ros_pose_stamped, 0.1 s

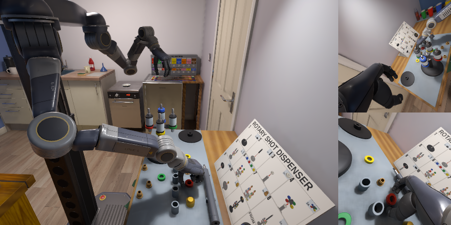R 549 -228 30, 0 0 -100, 88 48 0, 45, tips 15 17 124, 23 77 125, 6 77 125, -10 40 66, -22 40 59. L 411 201 373, 0 0 -100, -83 56 0, 44, tips 15 -17 124, 24 -76 125, 6 -76 125, -10 -40 66, -22 -39 59. Base. Camera 485 -734 565, -3 91 -42, 100 4 0
right_pose: {position: {x: 0.5487, y: -0.2278, z: 0.0296}, orientation: {x: -0.512, y: -0.859, z: -0.001, w: 0.001}}
right_gripper: {position: 0.0454}
right_thumb: {thumb_x: 0.0146, thumb_y: 0.0166, thumb_z: 0.1244}
right_index: {index_x: 0.0234, index_y: 0.0770, index_z: 0.1251}
right_middle: {middle_x: 0.0061, middle_y: 0.0770, middle_z: 0.1252}
right_ring: {ring_x: -0.0099, ring_y: 0.0402, ring_z: 0.0659}
right_little: {little_x: -0.0216, little_y: 0.0396, little_z: 0.0591}
left_pose: {position: {x: 0.4112, y: 0.2013, z: 0.3727}, orientation: {x: -0.466, y: 0.885, z: -0.002, w: 0.002}}
left_gripper: {position: 0.0436}
left_thumb: {thumb_x: 0.0152, thumb_y: -0.0174, thumb_z: 0.1243}
left_index: {index_x: 0.0240, index_y: -0.0761, index_z: 0.1254}
left_middle: {middle_x: 0.0059, middle_y: -0.0759, middle_z: 0.1251}
left_ring: {ring_x: -0.0096, ring_y: -0.0399, ring_z: 0.0657}
left_little: {little_x: -0.0216, little_y: -0.0392, little_z: 0.0591}
base: {forward: 0.0000, left: 0.0000, turn_left: 0.000}

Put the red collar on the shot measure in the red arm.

right_pose: {position: {x: 0.5489, y: -0.2278, z: 0.0255}, orientation: {x: -0.512, y: -0.859, z: 0.000, w: 0.001}}
right_gripper: {position: 0.0456}
right_thumb: {thumb_x: 0.0147, thumb_y: 0.0160, thumb_z: 0.1244}
right_index: {index_x: 0.0236, index_y: 0.0778, index_z: 0.1250}
right_ring: {ring_x: -0.0098, ring_y: 0.0402, ring_z: 0.0654}
right_little: {little_x: -0.0214, little_y: 0.0396, little_z: 0.0584}
left_pose: {position: {x: 0.4113, y: 0.2013, z: 0.3727}, orientation: {x: -0.466, y: 0.885, z: -0.002, w: 0.002}}
left_thumb: {thumb_x: 0.0153, thumb_y: -0.0175, thumb_z: 0.1243}
left_index: {index_x: 0.0240, index_y: -0.0762, index_z: 0.1253}
left_middle: {middle_x: 0.0058, middle_y: -0.0759, middle_z: 0.1250}
left_ring: {ring_x: -0.0096, ring_y: -0.0399, ring_z: 0.0659}
left_little: {little_x: -0.0211, little_y: -0.0390, little_z: 0.0583}
base: {forward: 0.0001, left: 0.0001, turn_left: 0.000}
